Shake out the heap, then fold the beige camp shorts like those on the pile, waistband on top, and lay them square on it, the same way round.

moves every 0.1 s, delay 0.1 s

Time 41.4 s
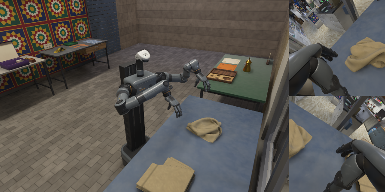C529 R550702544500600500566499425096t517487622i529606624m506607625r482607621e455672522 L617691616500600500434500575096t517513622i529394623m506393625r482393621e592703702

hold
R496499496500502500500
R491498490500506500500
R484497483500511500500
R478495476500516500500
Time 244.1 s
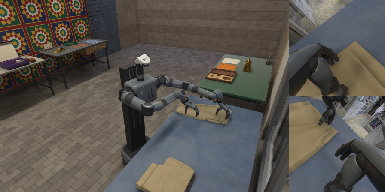C529 R594740591500600501595500468076t517500623i528592625m506593624r483593621e499691541 L668759604482598503415483549065t517494624i527413625m506412625r484413621e597717684

L500486501500502499500t500497500i500503500m500504500r500503500
L502486502500504498500t501490499i499507499m500505499r500505500
L506489506499506497500t500500499i500501500m500502500r500502500
L510493511499507496500t500497500i500502500m500502500r500503500
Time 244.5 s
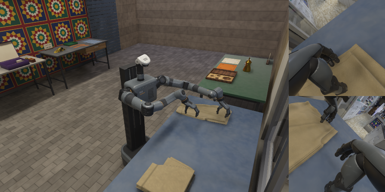C529 R594740591500600501595500468076t517500623i528592625m506593624r483593621e499691541 L668754604483599503416484552054t517488624i527418625m506417625r484417621e598715684

L514495515500508496500t499503500i500499500r500500501
L517495519500508496500r500500501
L519496521499508496500t500501500r500499500
L521497522499508495500
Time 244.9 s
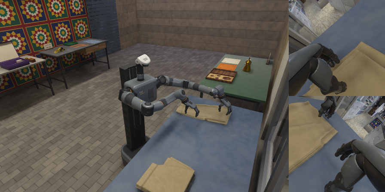C529 R594740591500600501595500468076t517500623i528592625m506593624r483593621e499691541 L675752611490599504423490562052t517488623i527418625m506418625r484418622e598713688

L521497522500509495500
L520498522500508496500
L519499522500508496500
L518500522500508496500
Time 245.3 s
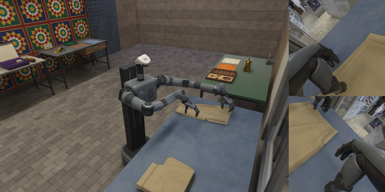C529 R594740591500600501595500468076t517500623i528592625m506593624r483593621e499691541 L684751620497600504430495572053t517488623i527418625m506418625r484418621e598711689

L518502524500507496500
L518503526499507496500
L517504525499507496500
L515505522500507496500
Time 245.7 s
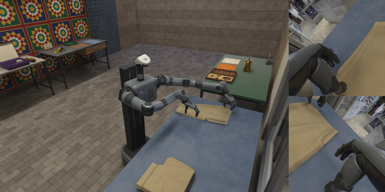C529 R594740591500600501595500468076t517500623i528592625m506593624r483593621e499691541 L692752629502600503438499578053t517488623i527418625m506418625r484418621e598710688

L510507515500507496500
L505509509500506496500
L502512505
L501513502
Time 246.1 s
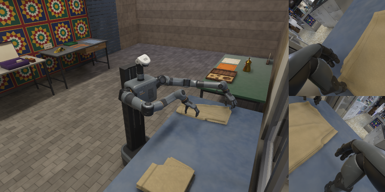C529 R594740591500600501595500468076t517500623i528592625m506593624r483593621e499691541 L697755636508600502446503584053t517488623i527418625m506418625r484418621e599711687

L500508500
hold
L500500500
hold
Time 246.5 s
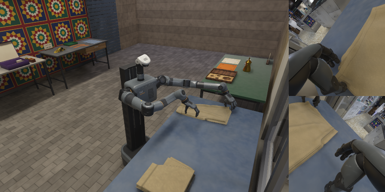C529 R594740591500600501595500468076t517500623i528592625m506593624r483593621e499691541 L697758636509600502447503585053t517488623i527418625m506418625r484418621e598712686

hold
L498504499
L497507499
L497508499e499501503
L499507499500501500500e500499500
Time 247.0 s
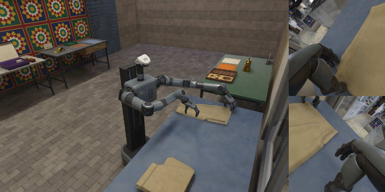C529 R594740591500600501595500468076t517500623i528592625m506593624r483593621e499691541 L697760636509600502447503585053t517488623i527418625m506418625r484418621e598713687

L500505499
L500503499500500500500
L499502500
hold
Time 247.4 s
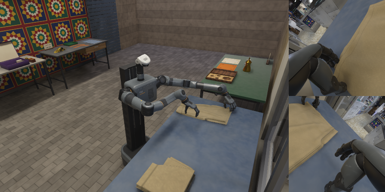C529 R594740591500600501595500468076t517500623i528592625m506593624r483593621e499691541 L696762636509600502447503585053t517488623i527418625m506418625r484418621e598713687

hold
Li500501500
hold
hold
L500502500
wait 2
L501502499t500494500i499506500m500506500r501506500
